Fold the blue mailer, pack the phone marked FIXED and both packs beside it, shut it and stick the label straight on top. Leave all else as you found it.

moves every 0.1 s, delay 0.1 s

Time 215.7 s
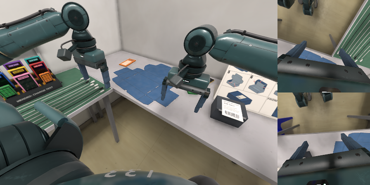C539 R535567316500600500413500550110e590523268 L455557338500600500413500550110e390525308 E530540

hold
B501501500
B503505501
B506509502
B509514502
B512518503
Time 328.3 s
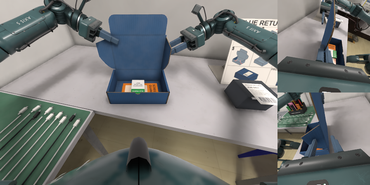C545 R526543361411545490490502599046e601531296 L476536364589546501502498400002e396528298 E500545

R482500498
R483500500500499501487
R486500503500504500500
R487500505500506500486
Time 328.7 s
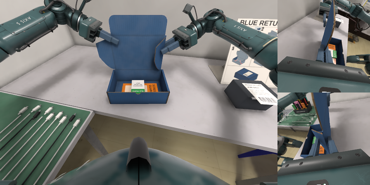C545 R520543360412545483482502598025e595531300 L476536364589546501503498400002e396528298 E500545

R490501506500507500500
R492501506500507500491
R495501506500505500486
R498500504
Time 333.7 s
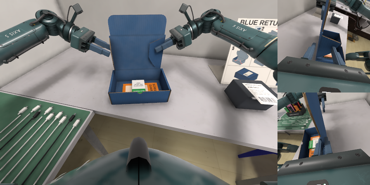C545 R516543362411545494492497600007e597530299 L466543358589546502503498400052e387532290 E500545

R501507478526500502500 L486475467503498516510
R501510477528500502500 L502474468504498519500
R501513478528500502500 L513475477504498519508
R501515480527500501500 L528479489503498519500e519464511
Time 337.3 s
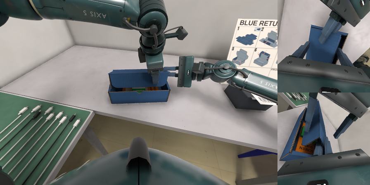C545 R517558342409521535496411545007e621548271 L513556340517589542508541409090e432496301 E500545

R500509496508499500500 L500508497
R500510495508499500500 L501507495
R500510495508499500500 L501505495
L501502497
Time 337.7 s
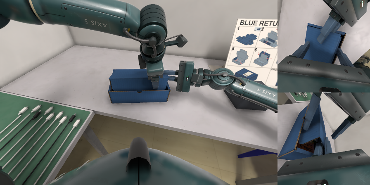C545 R517561340409515538497405530007e622554268 L513560337516589543508542410090e432497301 E500545

R500504497501499500500
hold
hold
R499503497499499500515 L488505495503490510476
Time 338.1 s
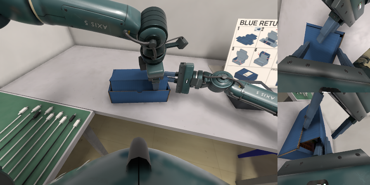C545 R517561340409514538497404529007e622554268 L513560337516589543508542410090e432496301 E500545

R499504497 L478509489505481519500e532481489
R500504497 L484509491504486514500
R501502499 L494506497501495505500
R508502498 L498504500
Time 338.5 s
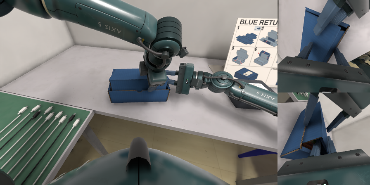C545 R517561340409515538497405530022e622555268 L508563334492587548516548414066e441491299 E500545

R518501497 L498504502
R527501496
R532501495 L498503502499500501500
R531496492 L498500501494501499500
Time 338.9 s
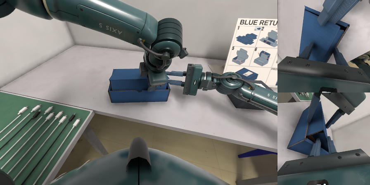C545 R525561338408514538497405530022e624555262 L508563334492588547517548414066e441491299 E500545

R532492489 L497499499488502498514
R527487489 L498502494484503498500
R521486491 L499506490484504498500
R516489494 L500510492487503498500
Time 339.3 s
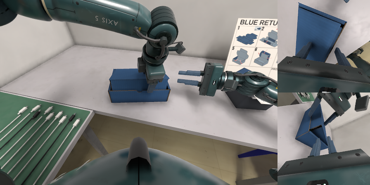C545 R538557333409515538497405530022e629549251 L507563332496595531515532406080e438494301 E500545

R511492496 L501513494489501499500
R506495498 L501512496492500499500
L501511497494500499500
L500509499495500499500
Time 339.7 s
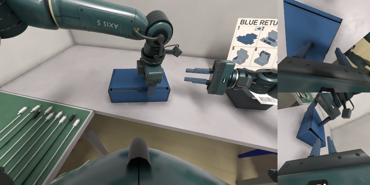C545 R542554332409515538497405530022e631545247 L507568330498598517514518403080e436500304 E500545

L500509499
L500508500498500500500
L500506500
L500506500
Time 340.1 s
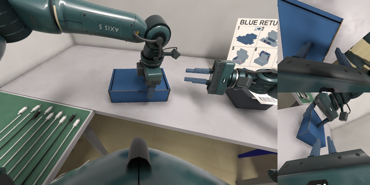C545 R542554332408515538497405530022e631545247 L507570330498599515514515402080e436502305 E500545

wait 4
R500501501
hold
R501501501
hold
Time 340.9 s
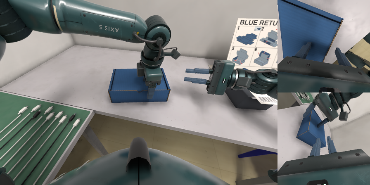C545 R542554332408515537497405530022e631545247 L507570330498599516514516402080e436502305 E500545

hold
R500487501 L500492500
R500475501 L500479500
R500476500 L501472500
R500485500 L500476499
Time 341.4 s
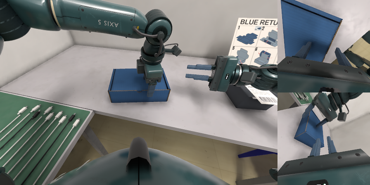C545 R542549332408515537497405530022e631544247 L507565330498599515514515402080e436500304 E500545

L500483500
R499498500 L500489500
hold
hold
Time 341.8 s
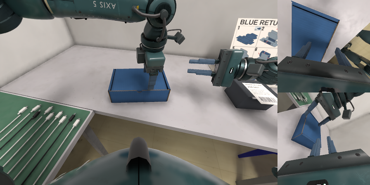C545 R542545332409515537497405530022e631543247 L507557330498599514514514402080e436497302 E500545

R500501500
hold
B500500499
L500500500 B497500492
